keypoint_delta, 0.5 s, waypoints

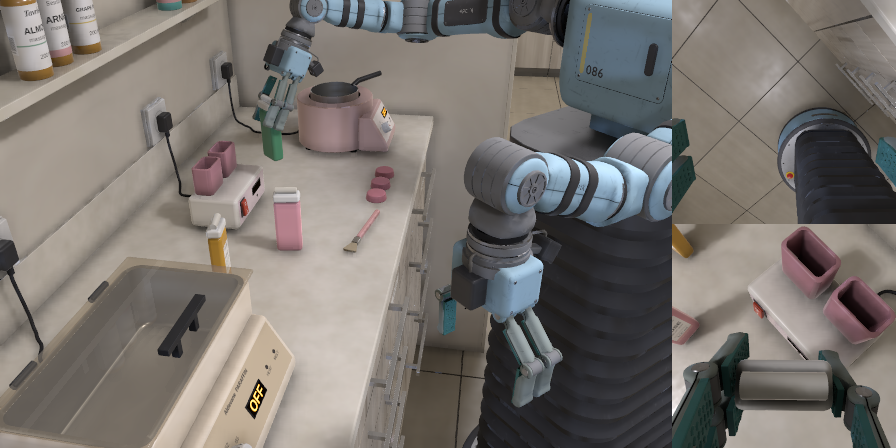R -154 472 1274, -40 87 -30, -58 1 81, 49. L 153 506 563, 0 100 0, -54 0 84, 120. Camera 681, -1 50 87, 100 3 0

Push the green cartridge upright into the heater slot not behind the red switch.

R445437484436500564513499571 L500500500500500500500500500
